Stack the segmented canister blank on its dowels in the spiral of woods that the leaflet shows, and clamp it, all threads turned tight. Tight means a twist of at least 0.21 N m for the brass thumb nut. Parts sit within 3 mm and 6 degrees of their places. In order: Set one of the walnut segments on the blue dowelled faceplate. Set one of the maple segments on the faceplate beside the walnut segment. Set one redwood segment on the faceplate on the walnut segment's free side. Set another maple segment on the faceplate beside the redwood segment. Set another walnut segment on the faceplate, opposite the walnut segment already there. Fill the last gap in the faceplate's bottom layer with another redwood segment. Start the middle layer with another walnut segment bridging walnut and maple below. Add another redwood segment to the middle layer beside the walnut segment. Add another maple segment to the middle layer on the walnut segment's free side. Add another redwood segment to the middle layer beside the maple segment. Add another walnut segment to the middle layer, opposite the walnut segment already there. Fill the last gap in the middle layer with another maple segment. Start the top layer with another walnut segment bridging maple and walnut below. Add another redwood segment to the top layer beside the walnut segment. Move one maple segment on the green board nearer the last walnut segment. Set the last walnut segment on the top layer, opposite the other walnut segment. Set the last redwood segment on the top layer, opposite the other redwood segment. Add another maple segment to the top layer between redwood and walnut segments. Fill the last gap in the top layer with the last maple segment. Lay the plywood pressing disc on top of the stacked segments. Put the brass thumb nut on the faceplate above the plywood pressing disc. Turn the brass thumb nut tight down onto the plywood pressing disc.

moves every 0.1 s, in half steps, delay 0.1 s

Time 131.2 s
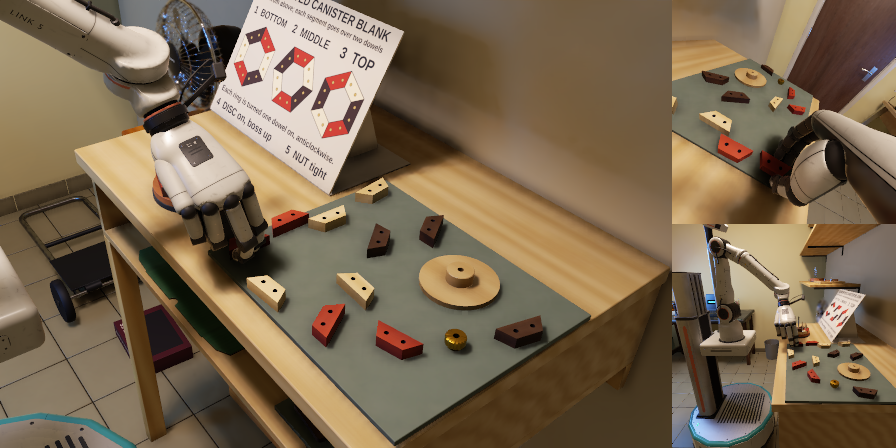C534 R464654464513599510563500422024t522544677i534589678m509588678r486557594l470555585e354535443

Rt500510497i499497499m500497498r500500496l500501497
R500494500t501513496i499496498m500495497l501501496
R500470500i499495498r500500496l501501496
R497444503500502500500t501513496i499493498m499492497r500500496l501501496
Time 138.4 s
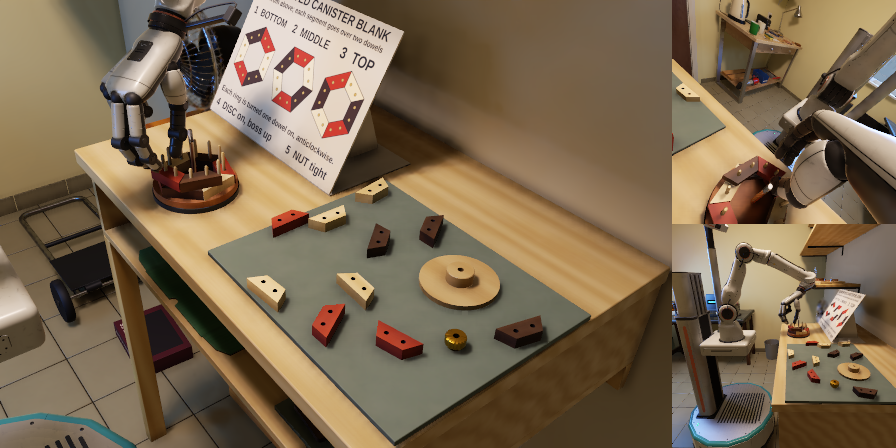C534 R429637504510599491441499419031t521540677i533593678m509592678r485561580l468559572e374541466

R545438463497506500500r500498508l501498507
R570464447499510498500
R582486439499510498500r500501505l501500505
R585500434499510498500r500500503l501500502
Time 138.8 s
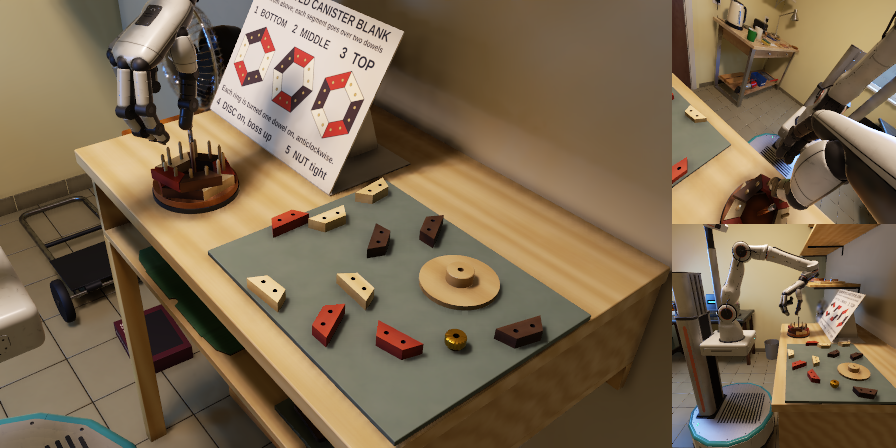C534 R440623496510599491437499422035t521539677i533594678m509595678r486558590l469556581e376541463

R584510435499510498500r500500503l501500502
R582516436497510497500l500500502
R582520436497508497500
R581524438500508497500
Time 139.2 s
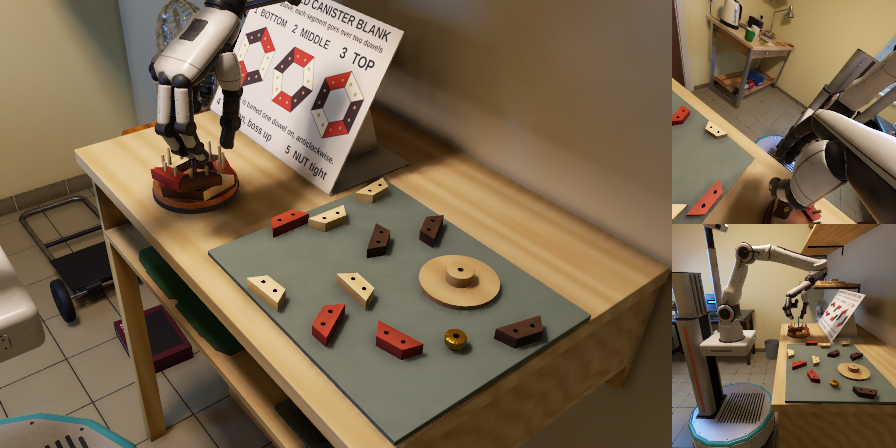C534 R456625483509599489432498427035t521539677i533594678m509595678r486558593l470556584e384543463

R579526439500508497500
R581526438499510496500
R579526439499510496500
R581526438499508496500
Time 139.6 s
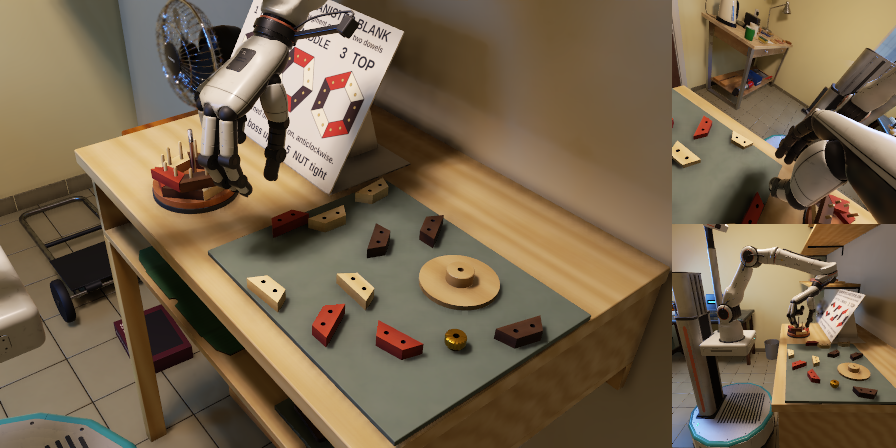C534 R473630470509599489427499432035t521539677i533594678m509595678r486558593l469556585e396549462

R581526438499508496500
R581526438500508497500
R581526438499508496500
R575526443499508496500
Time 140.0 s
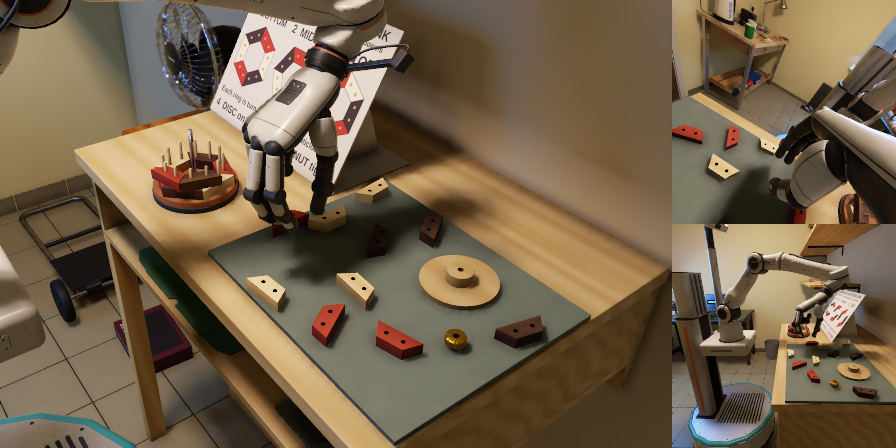C534 R493637455508599488422499438035t521539677i533594678m509595678r486558593l469556585e414561459

R570528447499508496500
R555532457
R533536474500502497500
R516528488
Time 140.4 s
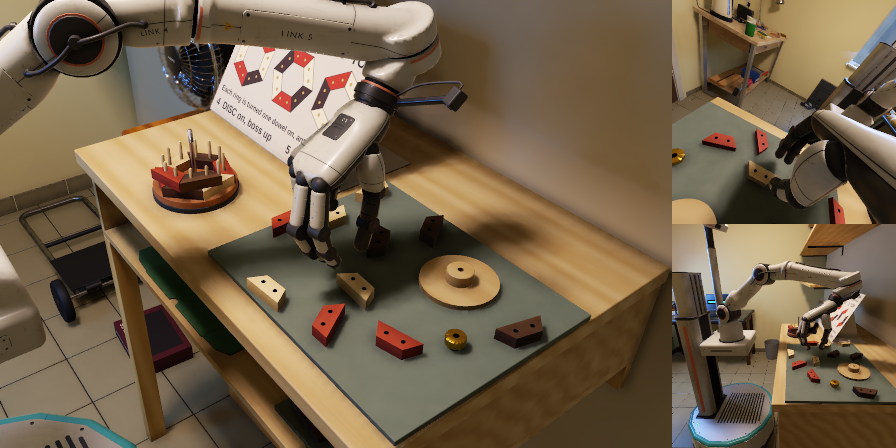C534 R506644445509599487419499442035t521539677i533594678m509595678r486558593l469556585e425573457

hold
hold
R497496500499500498500
hold
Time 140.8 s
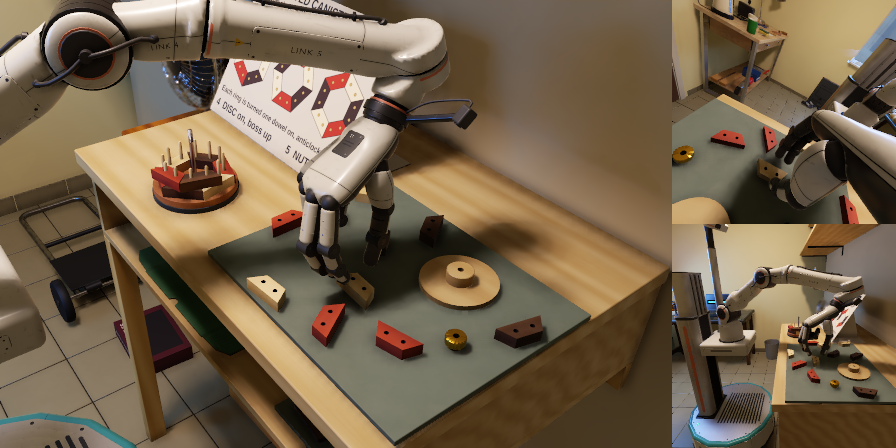C534 R508646444509599487418500442035t521539677i533594678m509595678r486558593l469556585e425574457

R498500501
R497504503
R497512505
R498520507
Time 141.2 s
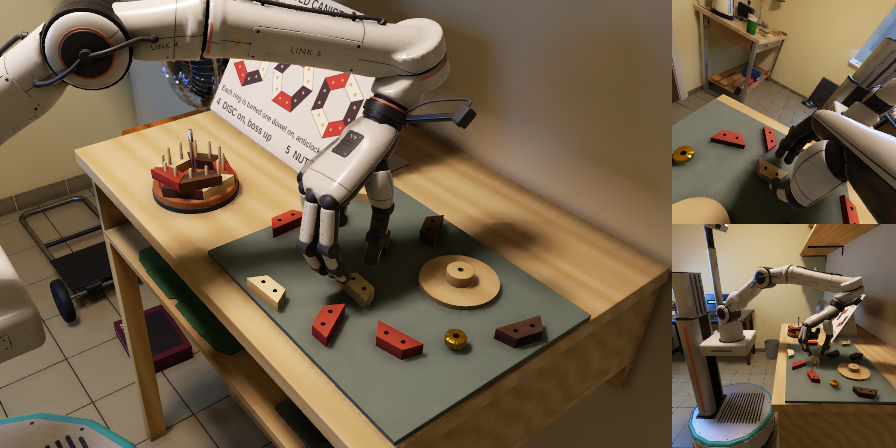C534 R508647444509599486418500442035t521539677i533594678m509595678r486558593l469556585e425574457

R498526504
R497524500t500505500i500495500m500494500
R497518500
R497508500i500495500m500494500
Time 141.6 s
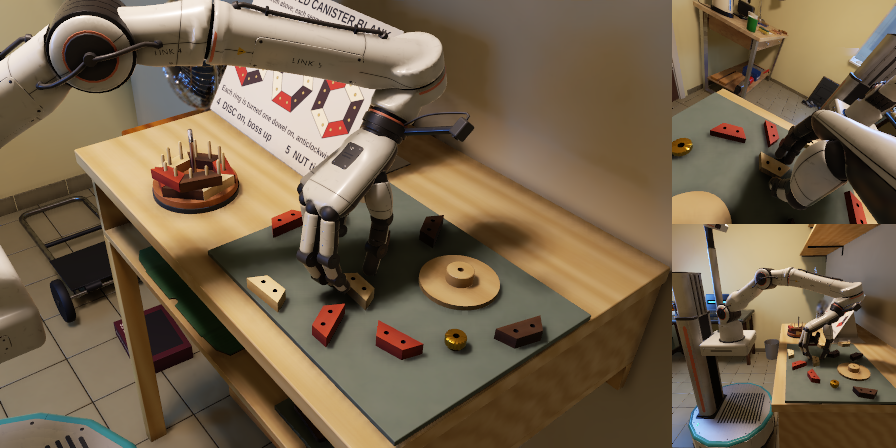C534 R508652445509599486418500442032t521540677i533593678m509593678r486558593l469556585e426575457

Rt500504500i500496500m500496500
Rt500502499i500499499m500498499
Rt500508498i499497499m500496498r500500497l501500497
Rt501513496i499495498m499494497r500500496l501501496
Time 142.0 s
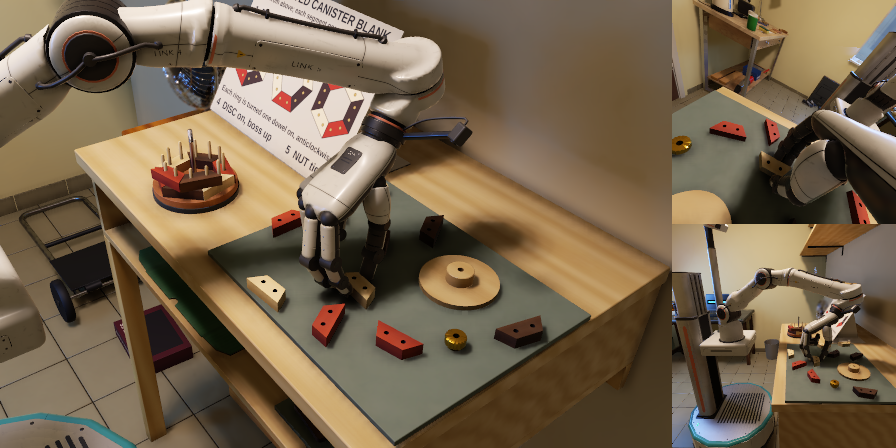C534 R508654445509599486418500442024t522543676i534588678m509588678r486558593l469556585e426575457

R499498498t501509498i500496499m499496498r500500496
R499494498i500496499m500495498r500500496l501501496
R497468500500498500500r500500496
R494442505500494500500t500509498r500501496l501501497
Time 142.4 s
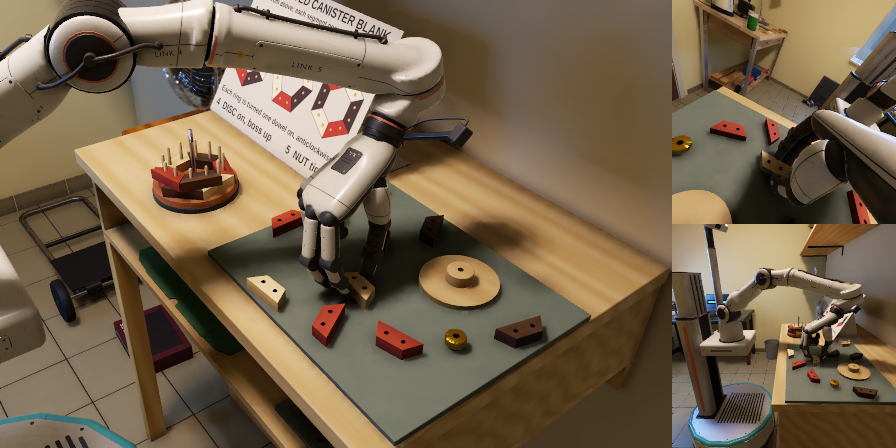C534 R508653445509599486418500442022t522544676i534588678m509587677r486558588l470557579e426575457

R482434516502482499500t500510498i499495499r500501496l500501497
R471446528500470500500t500511497r500501496l500501497
R465458533499464498500t501513496i499494498m499494498r499501496l500501497
R467472532497464500500r499501497l500501497
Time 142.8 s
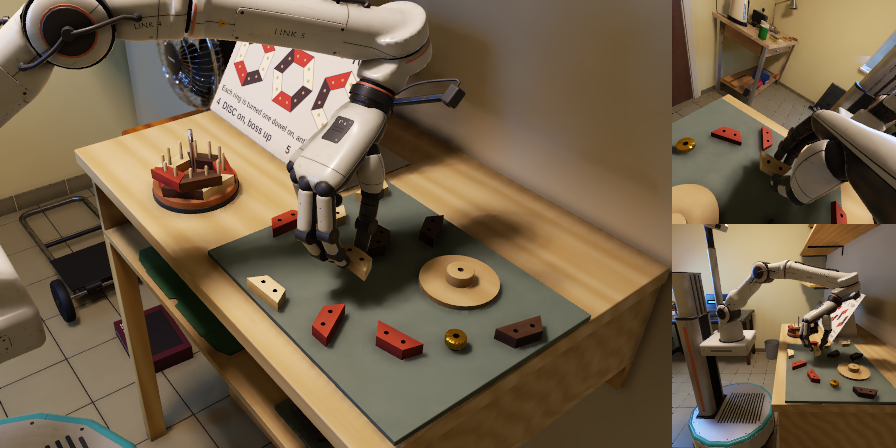C534 R505641448511599488427501432022t521545676i533588678m509587677r486558583l470558576e419566458

R467478532498464501500r499501497
R465482533501464502500m500493498r500502498
R464482531500464500500
R465482530500462500500
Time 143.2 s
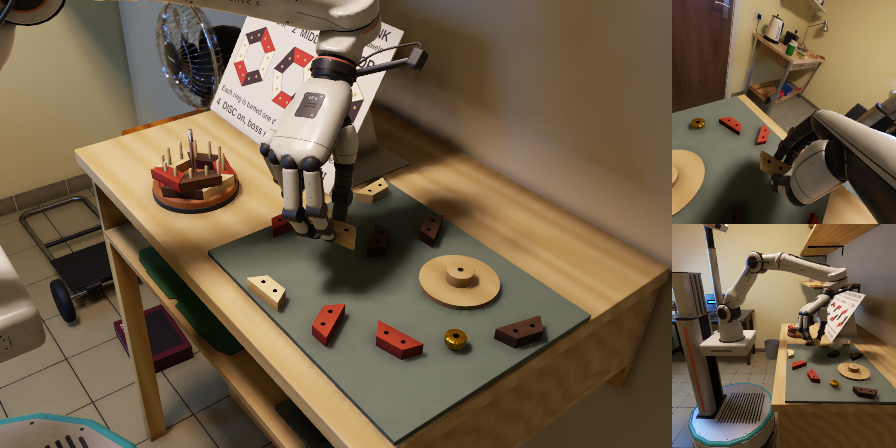C534 R497636456515599492451500413021t522545676i533588677m509587678r486560580l469559573e402552460

R467482532500462500500
R468482530500464500500
R468482530500464500500
R467482532501462502500
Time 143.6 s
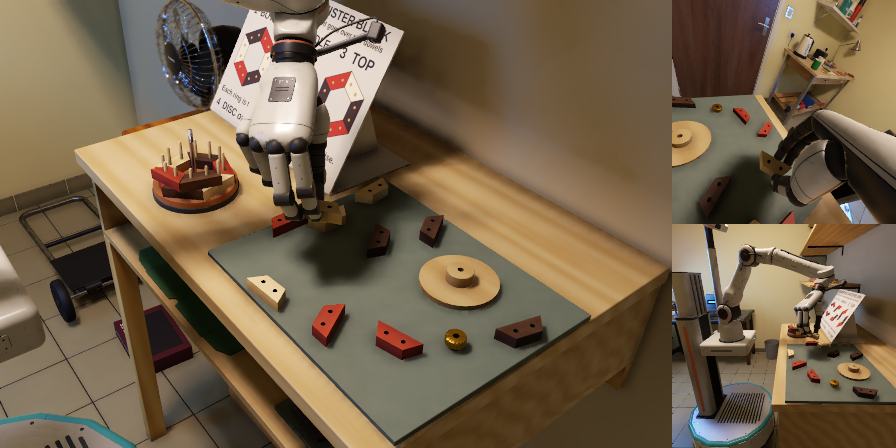C534 R491633463517598496475500403021t522545676i533588677m509587678r486561580l469559573e392546459

R465482530501464502500
R467482529500464500500
R468482530500462500500
R468482530500462500500
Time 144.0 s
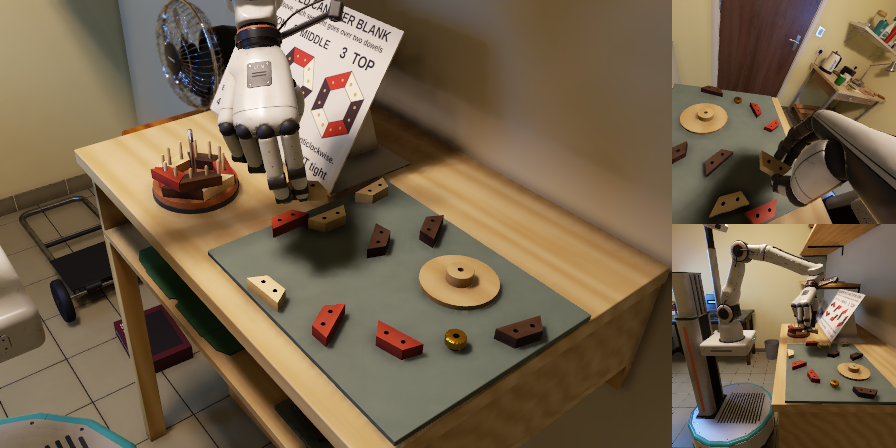C534 R484630471517599501507500400021t522545676i533588677m509587678r486561580l469559573e377539455

R468482530500464500500
R468484530500464500500
R468484530501464502500
R468484530501464502500
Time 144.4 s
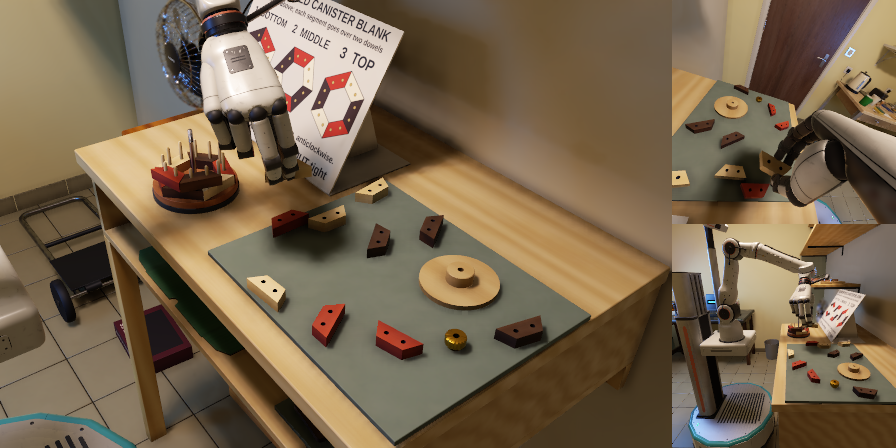C534 R478627477516599504531499405021t522545676i533588677m509587678r486561580l469559573e368537452

R468484530500462500500
R468488530502462499500
R468490530503464500500
R470492529501464502500
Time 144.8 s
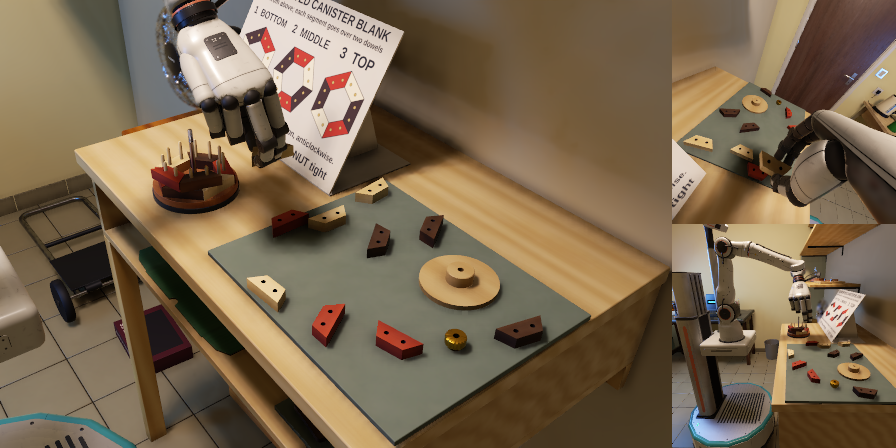C534 R470624485514599509559499420021t522545676i534588677m509587678r486561580l469559573e356535444

R470494529500462500500
R470496529502462499500
R469496532503464500500
R469498532501464502500
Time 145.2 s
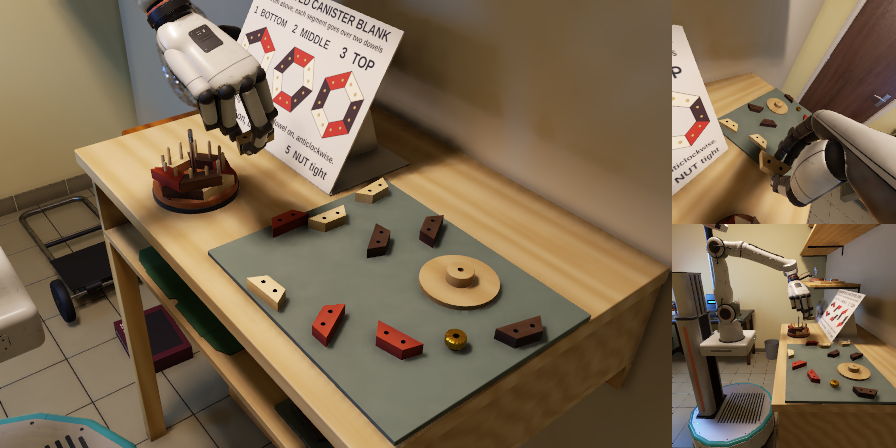C534 R464623492511599512580499440021t522545676i534588677m509587678r486561580l469559573e348535438

R471498531501462502500
R470500529503462500500
R470502529503464500500
R471506531501464502500
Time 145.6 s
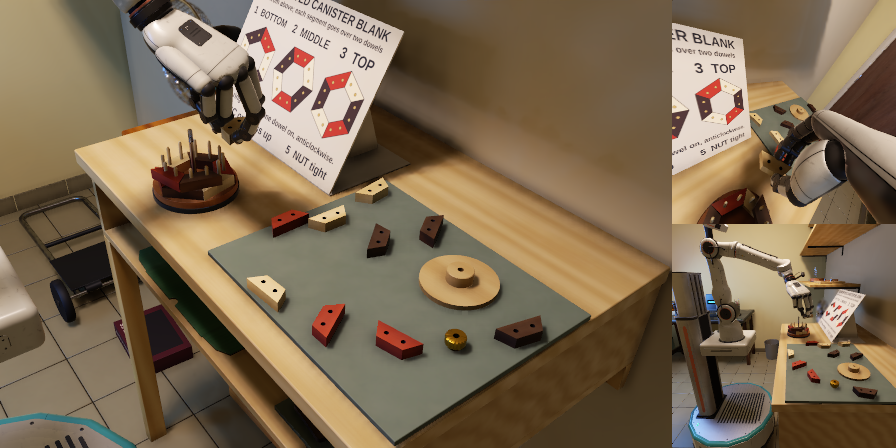C534 R458623499507599515592499461021t522545676i534588677m509587678r486561580l469559573e343536434

R474526528500466500500
R479544521503472500500
R486552512503486500500
R497546503503496500500
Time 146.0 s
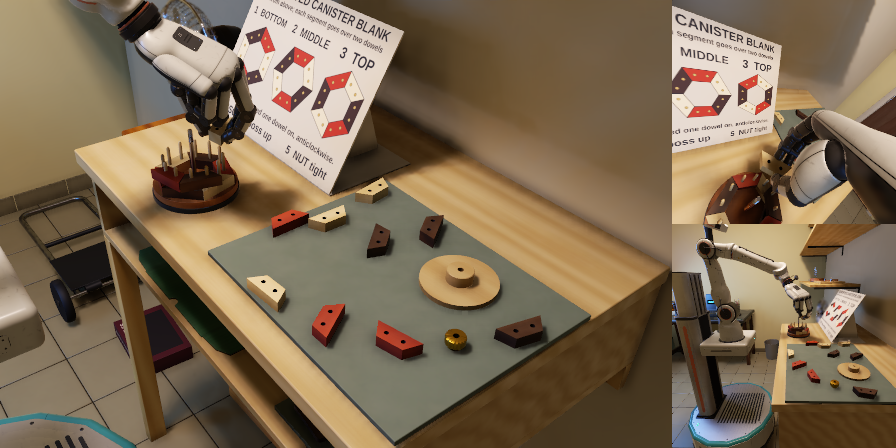C534 R452628505503599516599499485021t522545676i534588677m509587678r486561580l469559573e340536432

R500530500t501510498i499495499m499494497
R500510497t501509498i499496499
Rt501510497i499495498
Rt501509498i500496499m500496499
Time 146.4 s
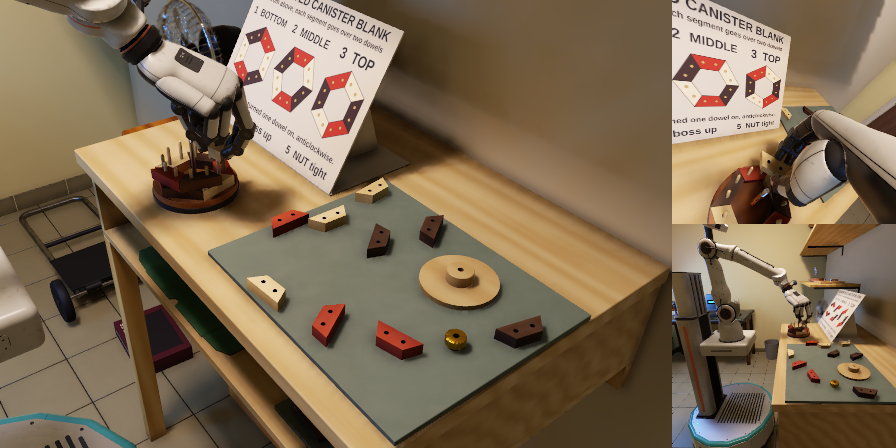C534 R451635506503599517599499487022t522544676i533588678m509587677r486561580l469559573e342536433

hold
R502502499t500509498
R502504499502498499500m500495498
R500506497
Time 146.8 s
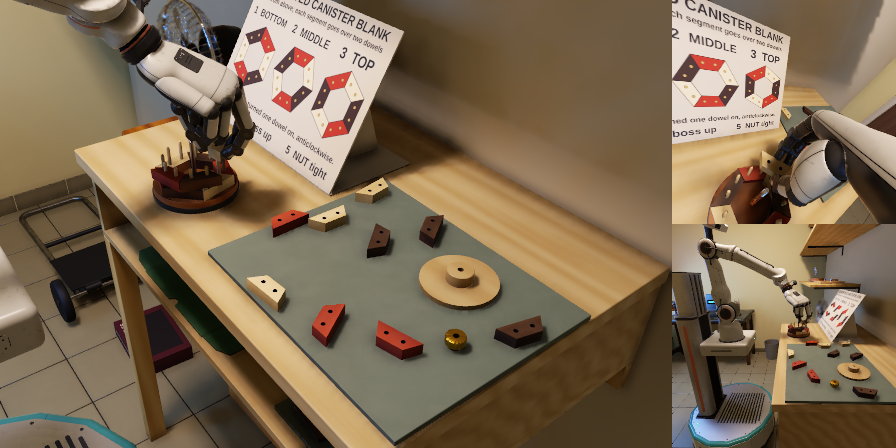C534 R452635506503599517599499487022t522544676i534588678m509587678r486561580l469559573e342536433

R500506497503498500500
R500508500
R499510498
R500510500
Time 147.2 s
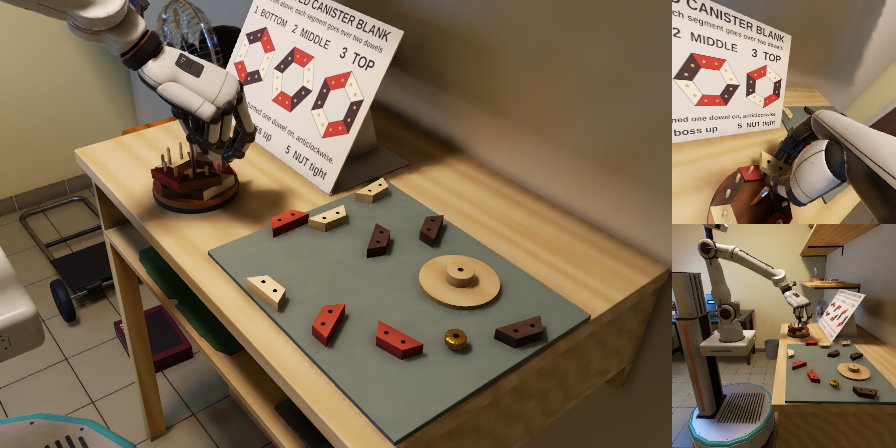C534 R452637505503598518599499489022t522544676i534588678m509587678r486561580l469559573e341536433

R502510499t500508498i499497499m500496498
R502510499
R500510500
R500510500i500496499
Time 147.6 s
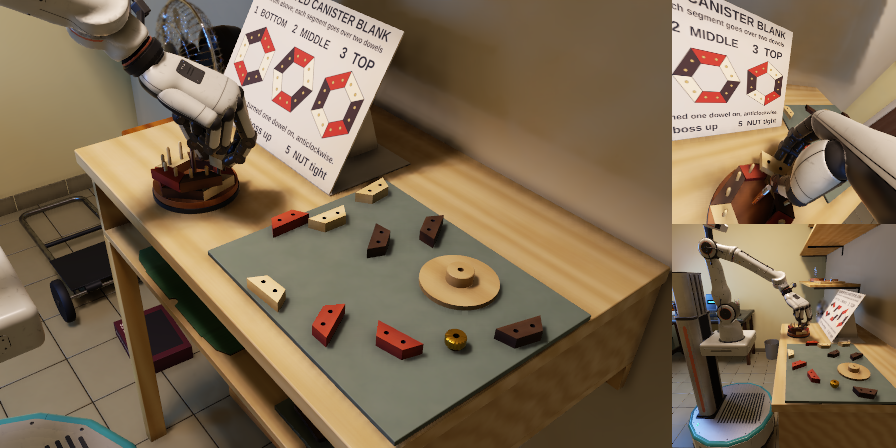C534 R452639505503598518599499489022t522544676i533588678m509587678r486561580l469559573e342536434

R502510499
R502510499t501509498m499495498
R500510500
R500510497
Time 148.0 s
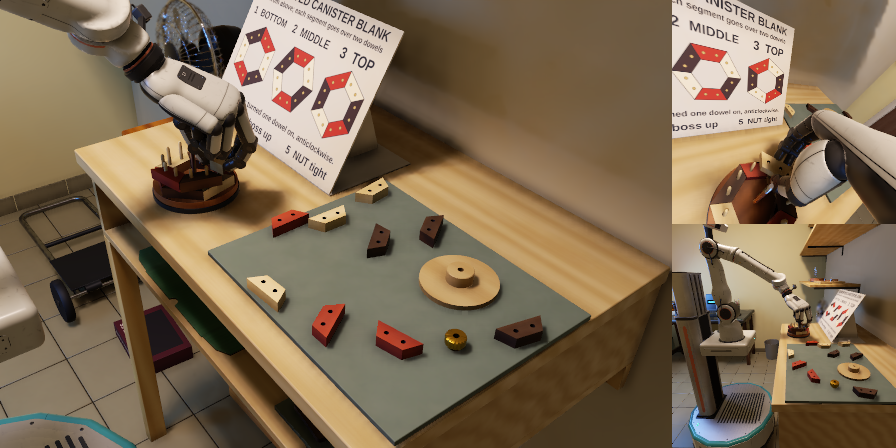C534 R452641506503598518599499489022t521544676i534587678m509587677r486561580l469559573e343536435

R500510497
R500510497
R500510497
R500510497
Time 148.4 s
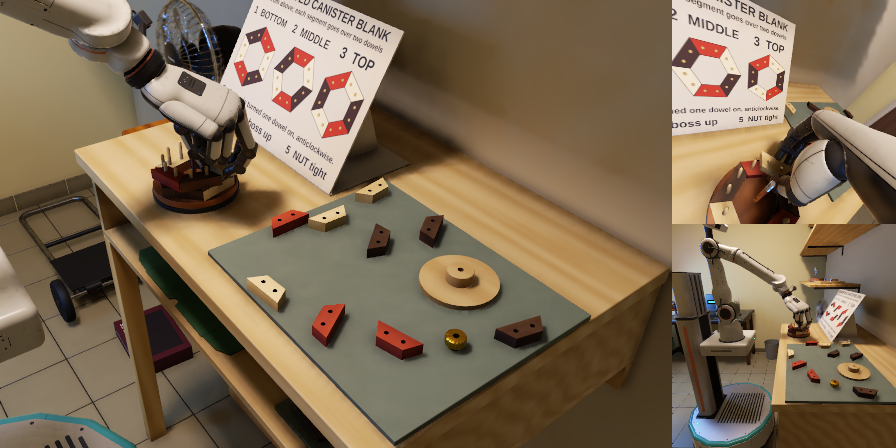C534 R452644505503598518599499489022t522544676i534587678m509587677r486561580l469559573e344536435

R500510497
hold
hold
hold
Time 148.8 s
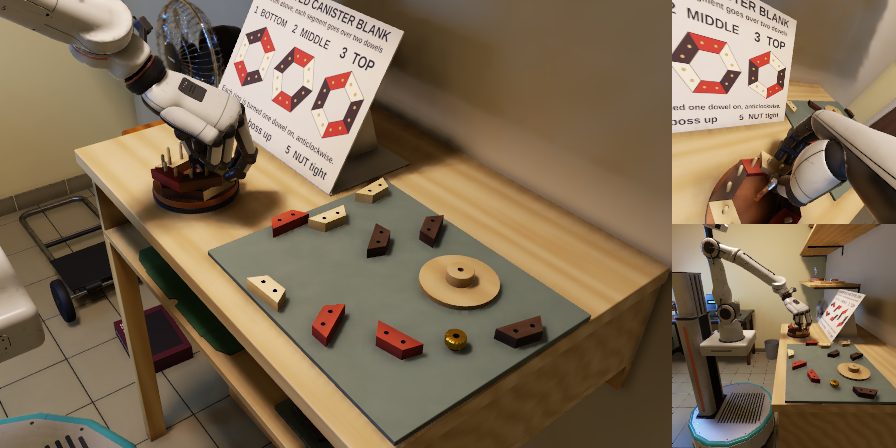C534 R452646505503598518599499488022t522544676i534588678m509587677r486561580l469559573e345536436

Rt500505499i500498500m500498500
Rt499500500i500499500m500499500
R502496499t500499500i500501500m500501500
R500490500t500498500i500502500m500502500
R499466498t500498500i500503500m500503500
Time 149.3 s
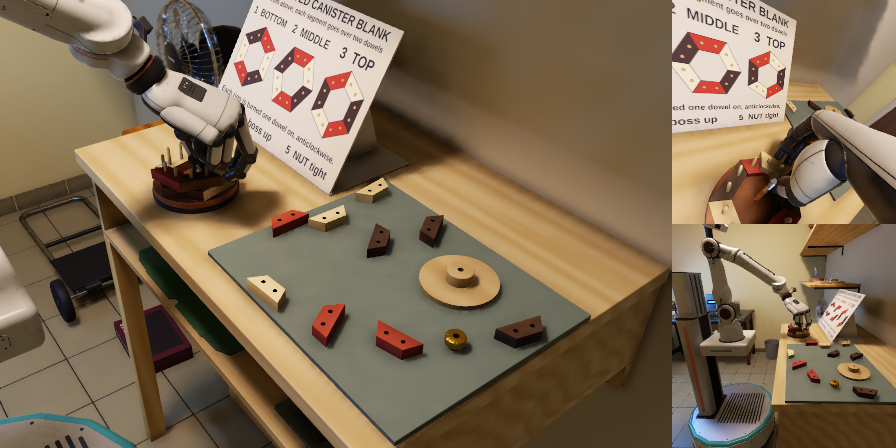C534 R452646505503598518599499488024t522542677i534588678m509587678r486561580l469559573e345536436

R500436497t500498500i500503500m500503500
R503412495t500497500i500504500m500505500r500500504l500499502
R508406485498502501500r500498505l501497508
R526426454498504501500t499499500r500497510l500499506
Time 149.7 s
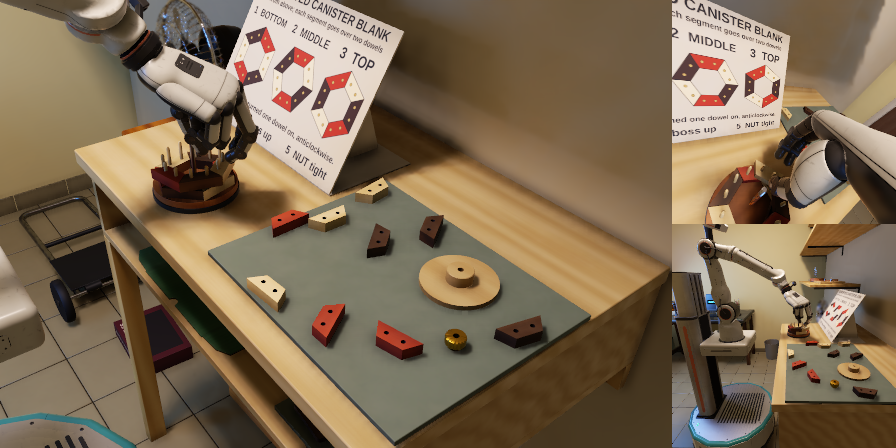C534 R452631504504598519599499488032t522539677i534593678m509593678r486560582l469558574e338537431

R542456424498506501500l500499503
R552484407498508501500r500501505l500500502
R554498403500508500500r500500503l501500502
R555512399500508500500r500500503l501500502
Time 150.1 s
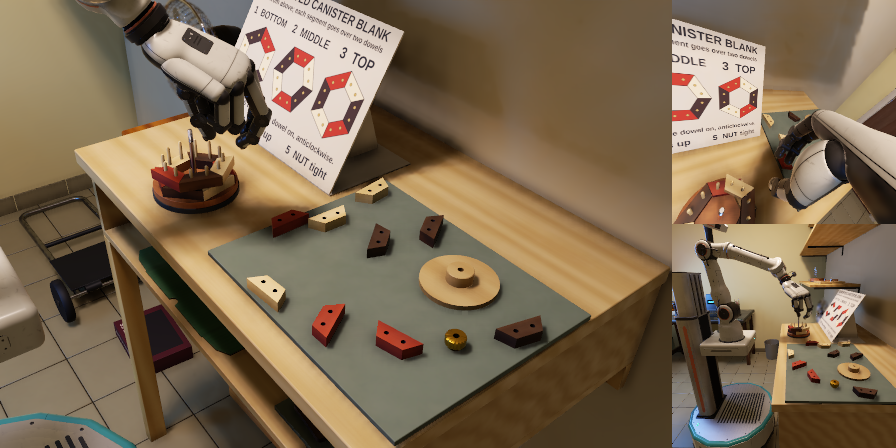C534 R461622488503598518599500484034t521539677i534594678m509594678r486558591l469557580e335537434

R554520400497508500500l500500502
R554526403497510500500r500499502l500500502
R552528404499510498500l500500502
R552530402497508497500
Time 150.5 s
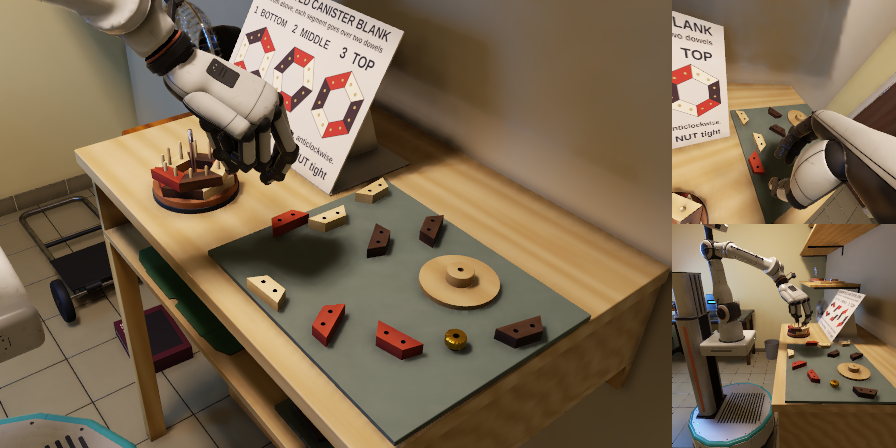C534 R471626470503598518598501479034t521539677i534594678m509594678r486558593l469557582e339536439

R551532403496508498500l501499501
R551532403497510500500l501499501
R552530404497510500500
R551532403496510498500
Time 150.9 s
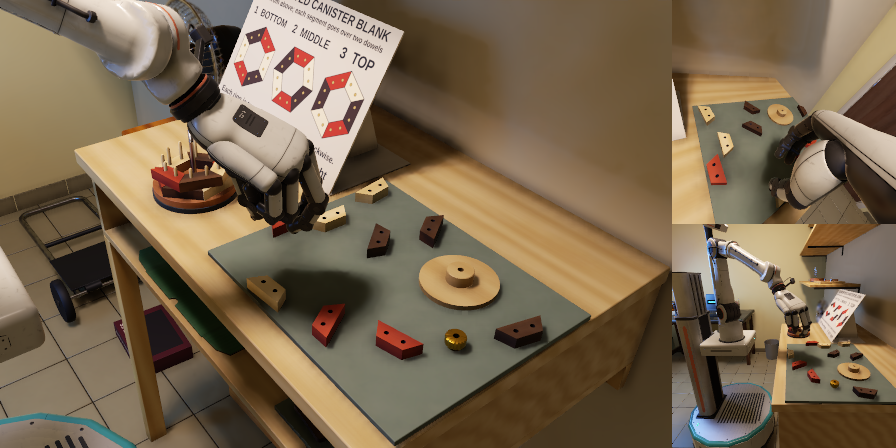C534 R484633446504598518596501473034t521539677i534594678m509594678r486557594l470556584e353535442

R551532403497508497500
R548534408497508497500
R541534422497508500500
R528538444497506500500
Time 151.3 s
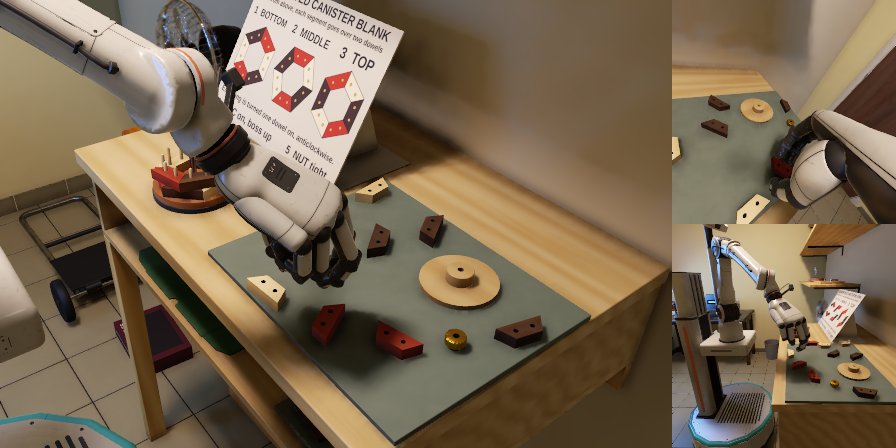C534 R493639428505598517595501468034t521539677i534594678m509594678r486557594l470556584e364536440

R515540468
R505526488
R500510497
R498500501499502498500
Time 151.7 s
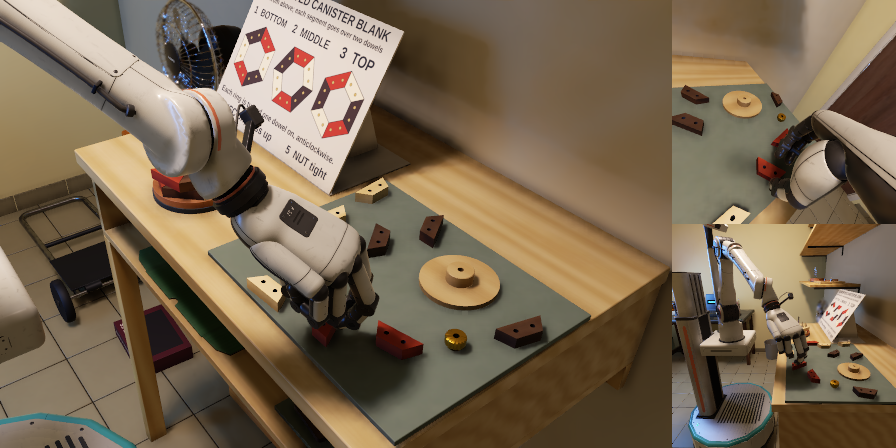C534 R498646420505599516594501466034t521539677i534594678m509594678r486557594l470556584e372537438

R498500501
hold
hold
hold
hold
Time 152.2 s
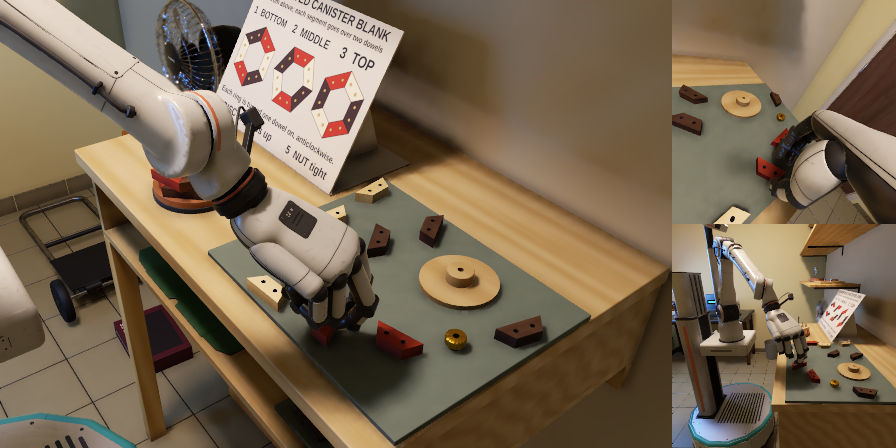C534 R498646420505599516594500465034t521539677i534594678m509594678r486557594l470556584e372537438

R498500504
hold
hold
hold
R499506498
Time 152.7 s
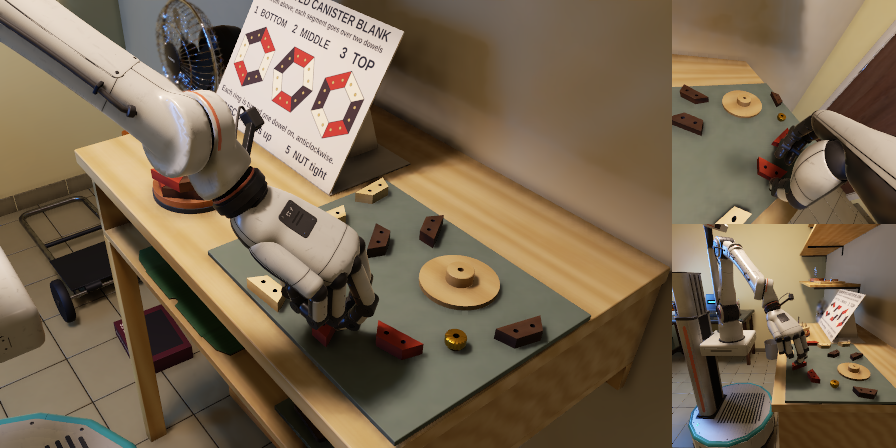C534 R498647420505599516594500465034t521539677i534594678m509594678r486557594l470556584e372537438

R497514497499500498500
R496522498
R497524500t500504500i500497500m500497500
R498522501t500506500i500495500m500495500
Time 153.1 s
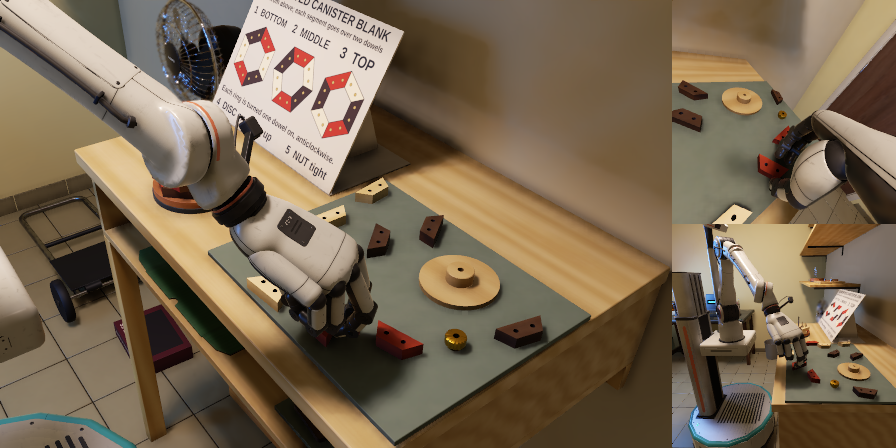C534 R497651420506599515594500465032t521540677i534593678m509593678r486557594l470556584e374538437

R500514500i500495500m500495500
R500508500t500501500i500499500m500499500
Rt500504499i499498499m500498499r500500499
Rt501510497i499495498m500496498r500500496l500501497
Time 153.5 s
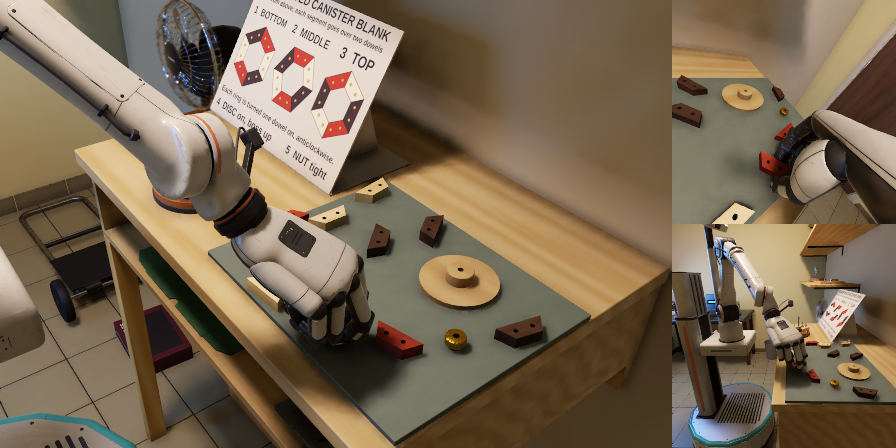C534 R498653420506599515594500465025t521543677i534589678m509590678r486557594l470556584e375538437

Rt501515496i499493498m500493498l501500496
R498492501m500494498r500500496l501501496
R497468503m500494498r500500496l501501496
R495442510500496500500i499493498r500500496
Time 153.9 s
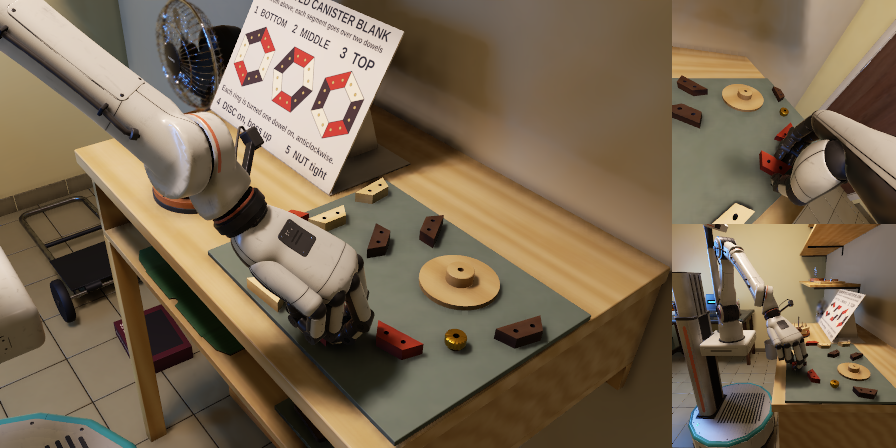C534 R498652420506599515594500465021t521546676i534588678m509589678r486557589l470557580e375538437

R482432534500486500500r500501496l500501497
R469438562500476500500r500501496l500501497
R457454582501470502500
R455468592501466502500m499493497r499501496l500501497
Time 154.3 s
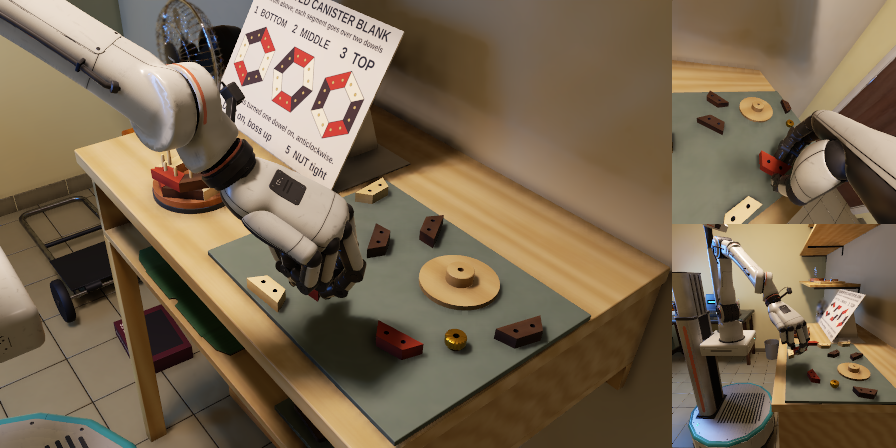C534 R492638432504599515598499480021t521546676i534588678m509589678r487557584l470558575e363535440

R454474596501464502500
R455476595501466502500
R454476596503466500500m500494498r500502498l500501499
R452476597504464502500
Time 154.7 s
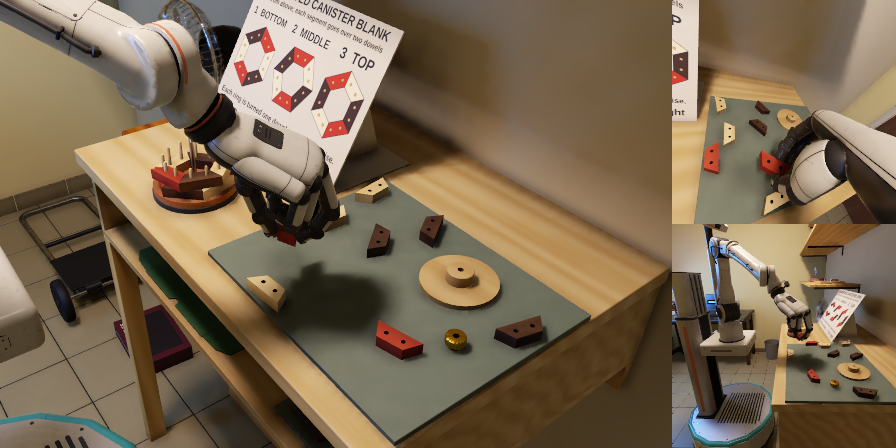C534 R482633452500599515600499505021t521546676i534588678m509588677r486558581l469559573e353535442

R452474597503462503500
R454474596503464503500r499502499
R454476596504464502500
R454476596504464502500
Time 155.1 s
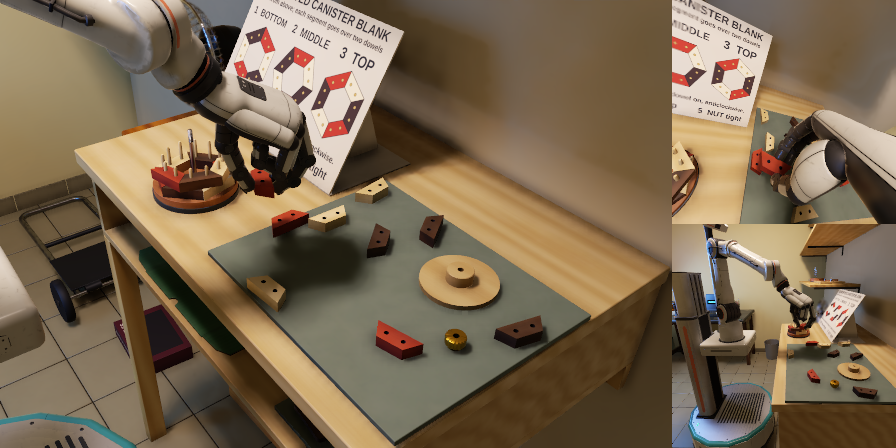C534 R472627473496599514595500532021t521546676i534588678m509588677r485561579l469560573e347535442

R454476596503464503500
R454478596501464502500
R453484599504464502500
R453490599504464502500
